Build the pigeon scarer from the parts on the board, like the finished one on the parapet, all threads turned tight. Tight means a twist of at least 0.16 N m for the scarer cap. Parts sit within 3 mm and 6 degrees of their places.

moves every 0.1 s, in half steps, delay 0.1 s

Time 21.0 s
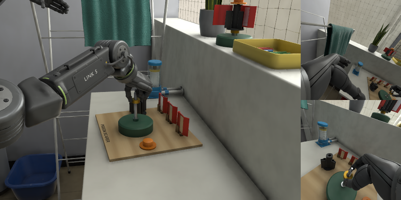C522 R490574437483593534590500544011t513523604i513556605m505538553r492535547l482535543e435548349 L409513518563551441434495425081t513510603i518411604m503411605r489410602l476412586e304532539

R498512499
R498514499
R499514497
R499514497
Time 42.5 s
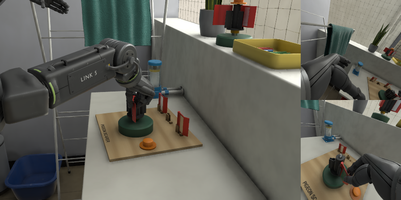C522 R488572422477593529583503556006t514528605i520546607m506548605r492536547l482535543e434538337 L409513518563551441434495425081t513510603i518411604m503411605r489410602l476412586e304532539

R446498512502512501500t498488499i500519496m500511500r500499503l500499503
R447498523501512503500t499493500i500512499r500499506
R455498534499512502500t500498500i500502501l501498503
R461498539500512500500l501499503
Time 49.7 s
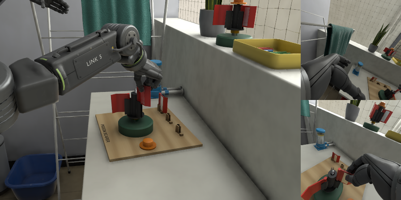C522 R496563427485593535587495549000t513533604i520543605m506544604r492536547l481535542e437537342 L409513518563551441434495425081t513510603i518411604m503411605r489410602l476412586e304532539

R501546494507500503500
R500546496
R499538497
R498524499502500501500
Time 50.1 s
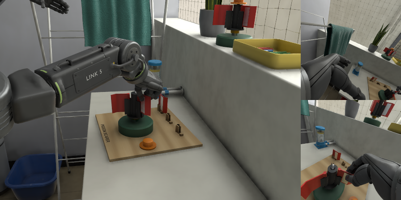C522 R496571427483591538587495549000t513533604i520543605m506544604r492536547l481535542e435541341 L409513518563551441434495425081t513510603i518411604m503411605r489410602l476412586e304532539

hold
hold
hold
R488500488t502509497i499495498m499496499
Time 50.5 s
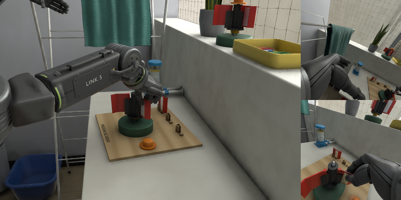C522 R496572427483591538587495549000t513533604i520543605m506544604r492536547l481535542e434541341 L409513518563551441434495425081t513510603i518411604m503411605r489410602l476412586e304532539

R477500478t500503499i500498499m500499499
R465498472500504500500t500499500i500501500m500501500
R457498473500510500500m500502500
R452498480500512500500t499498500i499500499m500503500
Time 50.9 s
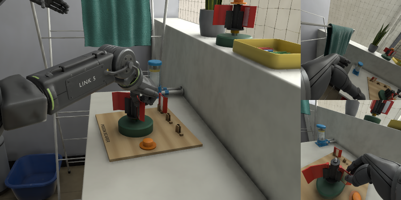C522 R492572423484591539588495547002t514531604i521547606m506545604r492536547l481535542e432541336 L409513518563551441434495425081t513510603i518411604m503411605r489410602l476412586e304532539

R449498487500512500500t499498500i499500499m500503500
R448498498499512502500t499495500i500504499m501507500r500500501l500500501e485494475
R448496506500512500500t499488500i501513499m500512501r500498503l501498502
R449498518500512500500i499514499m500511501r500499505l500499503
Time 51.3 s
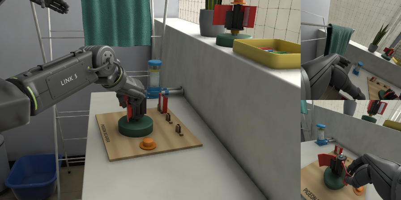C522 R483572422487591540592495540015t513525604i521552605m506552604r492535548l482535543e428540331 L409512518563551441434495425081t513510603i518411604m503411605r489410602l476412586e304532539

R454498527500512500500t500494500i499508500m499507501r500499503l500499505
R460498534500512500500r500500502l500499504
R467498537500512500500r500500502l500500503
R477498535502510501500
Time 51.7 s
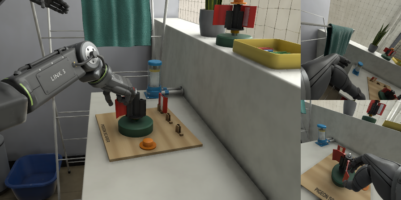C522 R476572428490591540594495533028t512519604i520560605m505559605r492534552l482533548e428543333 L409513518563551441434495425081t513510603i518411604m503411605r489410602l476412586e304532539

R485492526500508500500r500500502l501500501
R496470518
R506448516r500500502
R536444537l500500501
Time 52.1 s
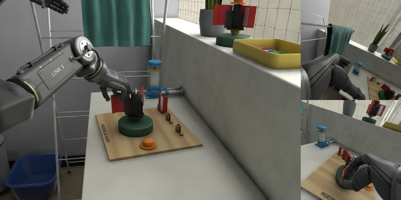C522 R475568432492591541595495530028t512519604i520560605m505559605r492534554l482533549e430544337 L409513518563551441434495425081t513510603i518411604m503411605r489410602l476412586e304532539

R565456564
R588476586
R598490597498500499500e550488623
R601502601
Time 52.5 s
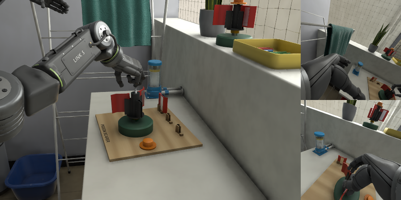C522 R486563443491591541595496530028t512519604i520560605m505559605r492534555l482533550e436543348 L409513518563551442434495425081t513510603i518411604m503411605r489410602l476412586e304532539

R601512599497500496500
R595534594
R587556583
R563572563499500497500
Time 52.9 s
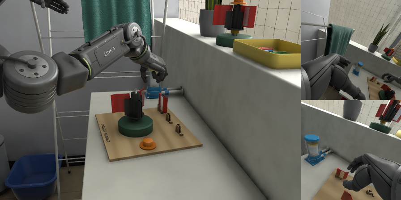C522 R505568462491592539595497531028t512519604i520560605m505559605r492534555l482533550e443540376 L409513518563551442434495425081t513510603i518411604m503411605r489410602l476412586e304532539

R543572540
R522550519
hold
hold
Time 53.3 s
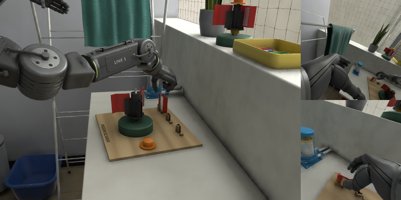C522 R511577467491592539595496531028t512519604i520560605m505559605r492534555l482533550e442540386 L409513518563551441434495425081t513510603i518411604m503411605r489410602l476412586e304532539

R500502496
hold
hold
hold
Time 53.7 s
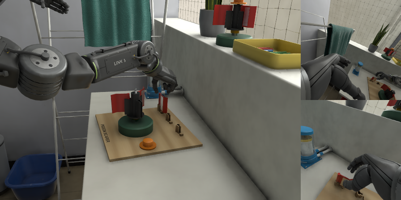C522 R511577467492592539595496531028t512519604i520560605m505559605r492534555l482533550e441540387 L409513518563551441434495425081t513510603i518411604m503411605r489410602l476412586e304532539

hold
R498498495
hold
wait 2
R502502496500506500500
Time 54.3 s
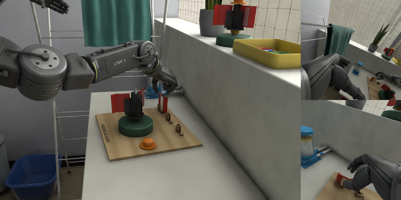C522 R511577467492592539595496531028t512519604i520560605m505559605r492534555l482533550e441540386 L409513518563551441434495425081t513510603i518411604m503411605r489410602l476412586e304532539

R504508497500512500500
R502520496
R499530497
R497534496
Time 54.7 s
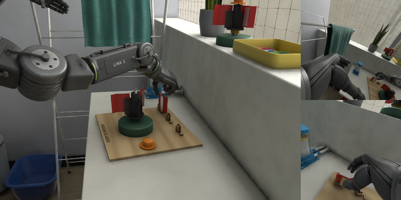C522 R512580467494592539597496526028t512519604i520560605m505559605r492534555l482533550e441541387 L409513518563551441434495425081t513510603i518411604m503411605r489410602l476412586e304532539

R499532497501502498500
R499522497
hold
R497502496500500500500
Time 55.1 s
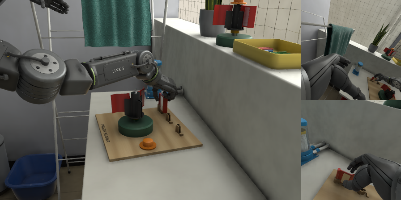C522 R512585467495592539597495525028t512519604i520560605m505559605r492534555l482533550e440543388 L409513518563551441434495425081t513510603i518411604m503411605r489410602l476412586e304532539

hold
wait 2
R499498497500494500500t500504500i500496500m500495500
R499498497500490500500
R499498497500490500500t500504500i500496500m500494499
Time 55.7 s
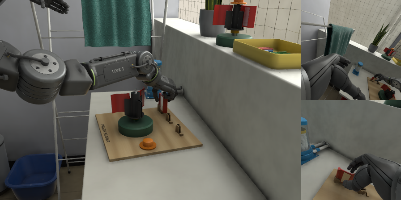C522 R512585467494592539596495527024t513521604i520558605m505557606r492534555l482533550e440543388 L409513518563551441434495425081t513510603i518411604m503411605r489410602l476412586e304532539

Rt500504500i500496500m500494499
Ri500496500m500495500
Rt500503500i500496500m500496500
Rt500503500i500496500m500496500
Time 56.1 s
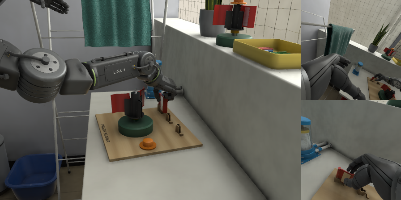C522 R512585467492592539595495530014t513525604i520553605m505550605r492534555l482533550e440542388 L409513518563551441434495425081t513510603i518411604m503411605r489410602l476412586e304532539

Rt500504500i500496500m500495500
Rt500504500i500496500
Rt500504500i500496500m500495500
Rt500504500i500496500
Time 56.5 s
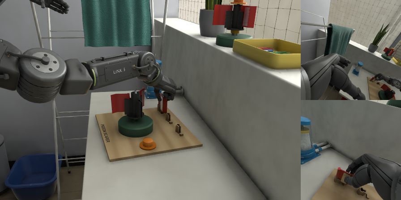C522 R512585467492592539595495530005t513529604i520548605m505545605r492534555l482533550e440542388 L409513518563551441434495425081t513510603i518411604m503411605r489410602l476412586e304532539

R498494499t500504500i500495500
R498482499t500499500i500495500m500499500
R498468499t500504499i500499500m500497499
R497456496t501509497i499499498m499495497r500500498l500500498
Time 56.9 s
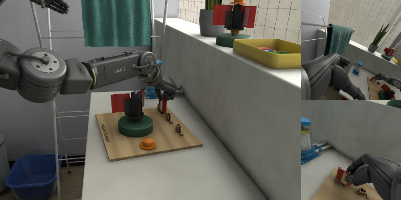C522 R512584467492592539595495530001t513530605i520544606m506543606r492534555l482533550e440542389 L409513518563551441434495425081t513510603i518411604m503411605r489410602l476412586e304532539

R498446495500498500500t501512496i499498498m499495497e512474488
R501432485500494500500r500500498l501500498
R505416471500490500500t501511496i499495498m500495498r500500498l501500498
R506402450500488500500r500500498
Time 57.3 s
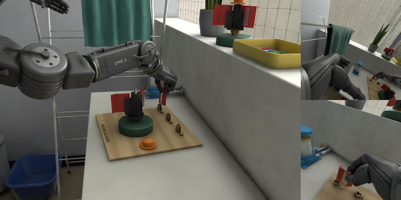C522 R512574466492592538595495531000t513532604i520545605m505542605r492534553l482533548e443537385 L409513518563551441434495425081t513510603i518411604m503411605r489410602l476412586e304532539

R504396431500486500500r499500498l500500498
R493412408500484500500t500511496i499494498m499493497r499500498l500500498
R477436390500482500500t501513495m499493496r500500498
R463464378502482501500t501514495i499493498r500501498l500500498
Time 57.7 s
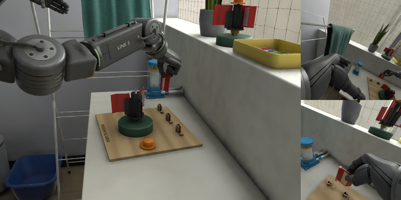C522 R513559456490592538592495538000t513532604i520545605m506542605r492534551l482533546e445534376 L409513518563551441434495425081t513510603i518411604m503411605r489410602l476412586e304532539

R451484375502484501500m499493496r500501498
R437496386500484500500l500501498
R428500404499486502500i498494497r500501498
R436510434499490502500e469504417
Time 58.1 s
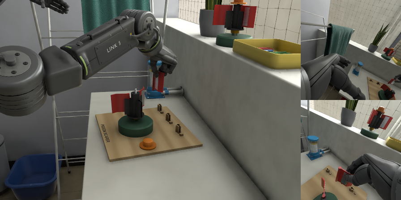C522 R504555434487592537588494547000t513532604i520544605m506542605r492535548l482534543e440537350 L409512518563551441434495425081t513510603i518411604m503411605r489410602l476412586e304532539

R451518459499492502500
R472518480
Rt500512496i499495498m499494497r500501500l500501500
Rt500510497i499496499m499495498
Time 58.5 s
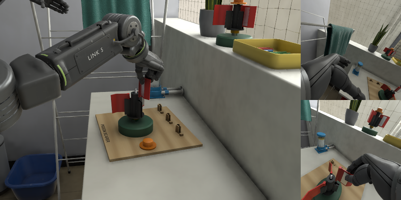C522 R496557427485592536586494551000t513532604i520544605m506542605r492535547l482534543e437537342 L409512518563551441434495425081t513510603i518411604m503411605r489410602l476412586e304532539

hold
hold
Rm499494497
hold
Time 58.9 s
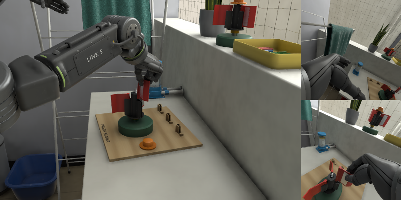C522 R496557427484592536586495551000t513532605i520544605m506542606r492536547l482535543e437537342 L409513518563551441434495425081t513510603i518411604m503411605r489410602l476412586e304532539

hold
R497498501
hold
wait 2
R498498499502490496500
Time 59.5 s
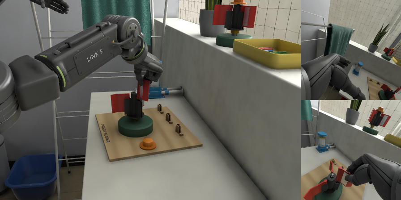C522 R496557427484592536586495551000t513532605i520544605m506542606r492536547l482535543e437537342 L409513518563551441434495425081t513510603i518411604m503411605r489410602l476412586e304532539

R500498500502478492500
R501500498503472488500
R501500498502474490500
R501502498503482493500
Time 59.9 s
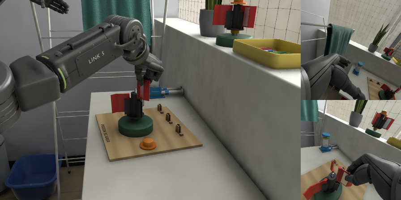C522 R496557427484592535579491561000t513532605i520544605m506542606r492536547l482535543e437537343 L409513518563551441434495425081t513510603i518411604m503411605r489410602l476412586e304532539

R498504499
R498508499
R498512499
R498518499
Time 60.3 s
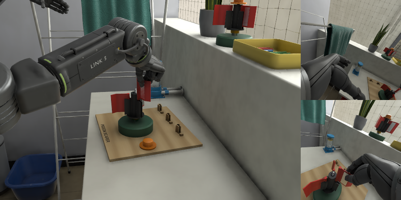C522 R496558427484592535575488565000t513532605i520544605m506542606r492536547l482535543e437538343 L409513518563551441434495425081t513510603i518411604m503411605r489410602l476412586e304532539

R498520499
R498516499
hold
hold
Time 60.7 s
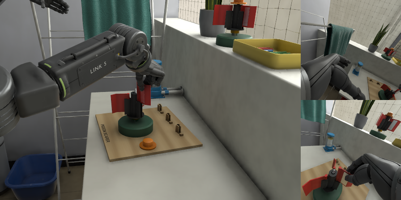C522 R496562427484592535575488565000t513532605i520544605m506542606r492536547l482535543e436539343 L409513518563551441434495425081t513510603i518411604m503411605r489410602l476412586e304532539

hold
hold
R500510496504500502500
R501526494505500504500
R501542494506500505500
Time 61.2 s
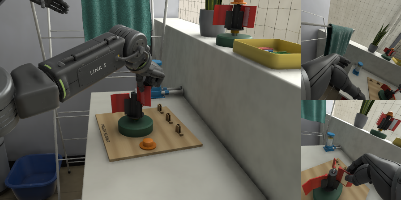C522 R496563427484592536575488565000t513532605i520544605m506542606r492536547l482535543e436540343 L409513518563551441434495425081t513510603i518411604m503411605r489410602l476412586e304532539

R501550494
R500544496504500502500
R499532497
R498516499
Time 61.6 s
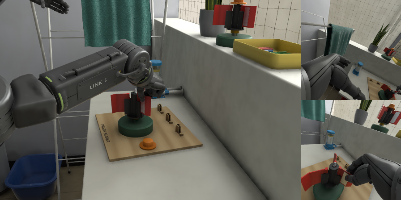C522 R497571427482591538575488565000t513532605i520544605m506542606r492536547l482535543e434543343 L409513518563551441434495425081t513510603i518411604m503411605r489410602l476412586e304532539

hold
hold
hold
R487500494500526500500
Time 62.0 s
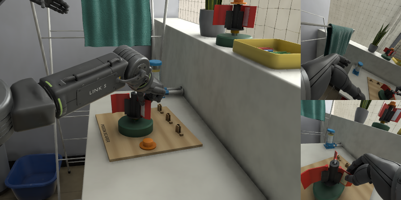C522 R497572427482591538575488565000t513532605i520544605m506542606r492536547l482535543e434544343 L409512518563551441434495425081t513510603i518411604m503411605r489410602l476412586e304532539

R475502488500552500500
R464500487500572500500
R460500490500576500500t501513495i499496498m499493496
R461500495500578500500t501514494i499495497m498492495
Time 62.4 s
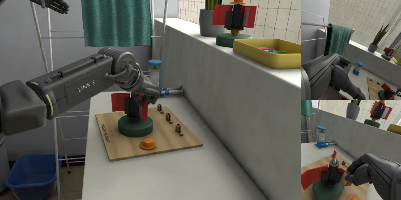C522 R493572425493591541591489540000t513532605i520544605m506542606r492536547l482535543e430545337 L409512517563551441434495425081t513510603i518411604m503411605r489410602l476412586e304532539

R462500500501576498500t501515494
R471498502503564499500
R479498501503546499500m501493496
R488498501501526498500
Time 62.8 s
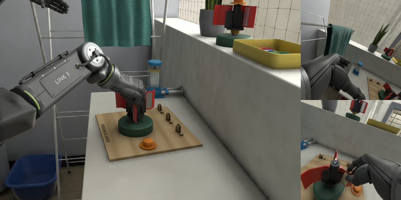C522 R489572425509591541599488504000t512533604i520544605m503541605r492536547l482535543e428550338 L409513518563551441434495425081t513510603i518411604m503411605r489410602l476412586e304532539

hold
hold
Rt501512496i499495499
Rt500510497i499496499m499495497
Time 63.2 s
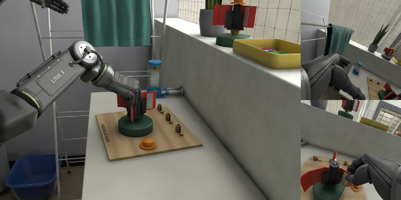C522 R487572425514590540599488493000t513532604i520544605m505542605r492536547l482535543e427552341 L409512518563551441434495425081t513510603i518411604m503411605r489410602l476412586e304532539

hold
Rt500505498i499498499m500497498
R499498497t500500499i500500499m501500500
R499484497t500499500i500501500m500501500
R498458499t500499500i500502500m500501500
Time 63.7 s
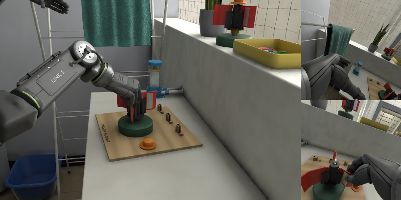C522 R487572425514590540599488493000t513531604i520545605m506543605r492536547l482535543e427552341 L409513518563551441434495425081t513510603i518411604m503411605r489410602l476412586e304532539

R510444487495500502500t500498500i500503500m500502500e523464498
R530448465484498506500t500498500i500503500m500503500e535436488
R549482448472498509500t500492500i500508500m500511500r500498502l500498502e538422485
R557530441460498514500t500487500i500513501m500517500r500498503l500499502e536428495
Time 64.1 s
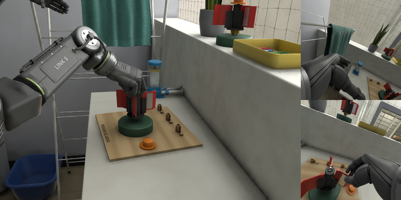C522 R492564421512594533599490494010t513526605i520550605m506549606r492536548l482535543e432543339 L409513518563551441434495425081t513510603i518411604m503411605r489410602l476412586e304532539

R551574449455498516500t500481499i500517500m500522498r500498506l501498505e530450512
R538604463455498516500t500481499i500518500m500519499l500500503e525478532
R522610477461498512500t500488500i500513500m500512500l500500502e517502539
R510600487472498509500r500500502l500500501
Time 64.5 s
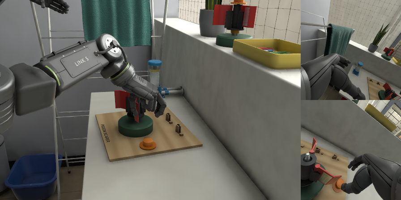C522 R498577413503599511600497497049t513508604i520568605m506570604r492534553l482533547e436537341 L409512518563551442434495425081t513510603i518411604m503411605r489410602l476412586e304532539

R503572493482498505500r500500502l501499503
R500540496
R499516497
hold
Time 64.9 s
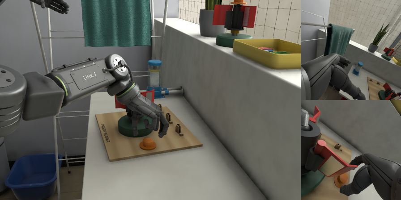C522 R500589412500600500600500498055t513505604i520573606m506573605r492534555l482533550e437540346 L409513518563551441434495425081t513510603i518411604m503411605r489410602l476412586e304532539

hold
hold
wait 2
R499512497t500506500i500496500m500495500
R499526497
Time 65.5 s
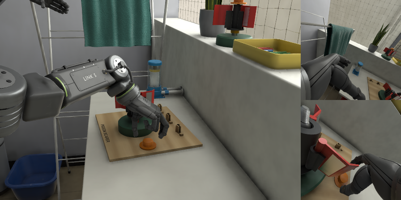C522 R500590412500600500600500498055t513505604i520573606m506573605r492534555l482533550e437540346 L409513518563551441434495425081t513510603i518411604m503411605r489410602l476412586e304532539

R499534497i500496500m500495500
R498532499t500505500i500495500m500495500
R498520499i500495500m500495500
Rt500504500i500495500m500495500
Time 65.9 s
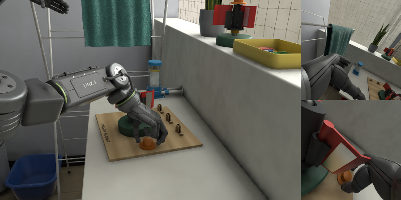C522 R500595412500600500600500498040t513513605i520566606m505565605r492534555l482533550e436543347 L409513518563551441434495425081t513510603i518411604m503411605r489410602l476412586e304532539

Rt500504500i500494500m500495500
Rt500504500i500494500m500495500
Rt500504500i500494500m500495500
Rt500504500i500494500m500495500
